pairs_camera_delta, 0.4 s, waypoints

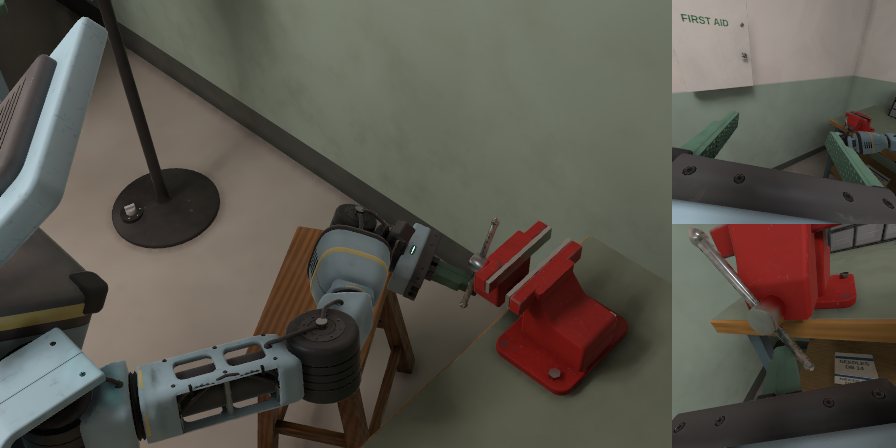R 212 97 1467, 91 40 -8, -36 71 -61, 0. L -504 -362 1387, 97 -18 17, 25 82 -51, 110. Camera 1999, -8 -68 -73

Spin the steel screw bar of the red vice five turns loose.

R: position x=-41 y=-10 z=-70 rotation rx=-0.1 ry=+0.3 rz=+0.9 grip=+1 | L: position x=-1 y=+1 z=-1
